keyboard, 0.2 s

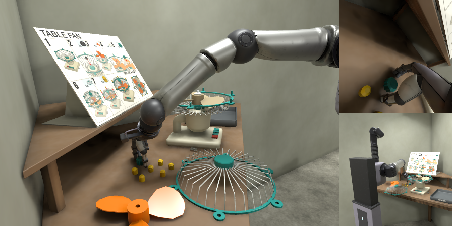R -105 323 614, 0 100 0, -47 0 88, 58, tips 12 4 104, 20 74 106, 5 74 105, -8 34 52. Base. Camera 1096, -1 27 96, 100 4 0

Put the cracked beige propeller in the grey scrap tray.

> thumb 0 1 0 ring 0 0 1
